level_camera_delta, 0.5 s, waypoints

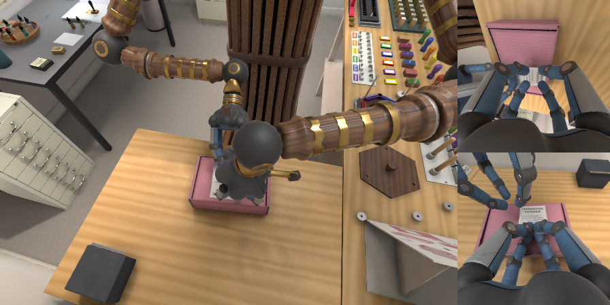R -42 627 348, -13 49 -86, -65 61 45, 3, tips 0 -12 180, 12 0 179, 0 11 180, -12 0 179. L -5 596 267, -12 97 20, 60 23 -76, 33, tips 0 27 179, 26 0 179, 0 -26 179, -27 0 179. Base. Camera 728, -5 85 53, 100 5 0

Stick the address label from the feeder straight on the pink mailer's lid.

R499501502500501500497t500505497i494502497m500492496r506499497 L453500503505503483467t500489494i485500491m500515491r516500492 B500500500
